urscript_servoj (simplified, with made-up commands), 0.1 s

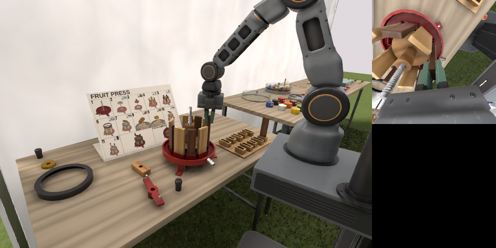R joints -4 16 124 0 40 71, 422 24 202, 0 0 -100, -92 -39 1, 11. Torso joints 519. Base. Camera 58 719 500, 52 -76 -38, -82 -58 3
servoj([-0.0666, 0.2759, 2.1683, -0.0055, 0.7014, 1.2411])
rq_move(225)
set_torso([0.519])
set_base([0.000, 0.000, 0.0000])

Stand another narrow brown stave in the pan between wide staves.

servoj([-0.0674, 0.2886, 2.1663, -0.0058, 0.6907, 1.2416])
rq_move(238)
set_base([0.000, 0.000, -0.0002])
